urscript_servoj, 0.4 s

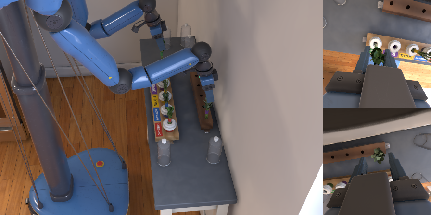R joints -11 24 85 -2 -97 10, 612 -120 1031, 21 0 -98, 0 -100 0, 54. L joints -4 -3 125 -1 -107 3, 447 194 1059, 27 0 -96, 0 -100 0, 35. Torso joints 834. Base. Camera 309 -1296 2147, 7 71 -71, 100 -9 0
servoj([-0.1935, 0.4199, 1.4774, -0.0403, -1.6884, 0.1825]) # right
rq_move(109) # right
servoj([-0.0697, -0.0491, 2.1877, -0.0184, -1.8611, 0.0602]) # left
rq_move(161) # left
set_torso([0.834])
set_base([0.000, 0.000, 0.0000])

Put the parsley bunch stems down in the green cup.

servoj([-0.1911, 0.4177, 1.4663, -0.0399, -1.6751, 0.1807]) # right
servoj([-0.0707, -0.0484, 2.1818, -0.0193, -1.8567, 0.0617]) # left
rq_move(171) # left
set_base([0.000, 0.000, 0.0001])
